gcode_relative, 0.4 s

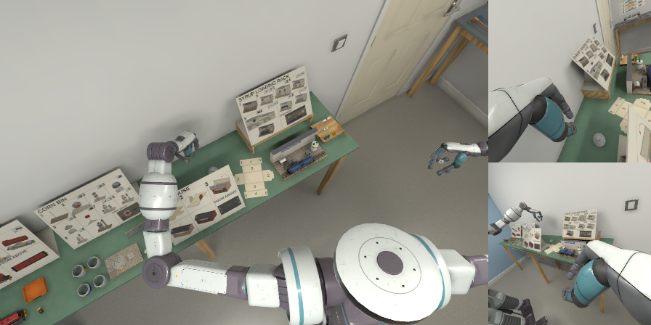R 425 -517 1202, -44 54 -71, 77 64 1, 9, tips 21 37 153, 24 79 155, 9 54 93. L 646 541 1194, 3 -14 -99, -92 38 -8, 3, tips 22 -42 153, 24 -75 155, 9 -54 93. Base. Camera -15 329 2392, 43 -1 -90, -10 -99 -4

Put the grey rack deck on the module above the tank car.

T1 G91 G1 X0.0 Y0.0 Z0.0 A0.0 B0.0 C0.0 S9.1
T2 G91 G1 X-8.8 Y59.3 Z-27.6 A-1.8 B1.1 C9.1 S2.9
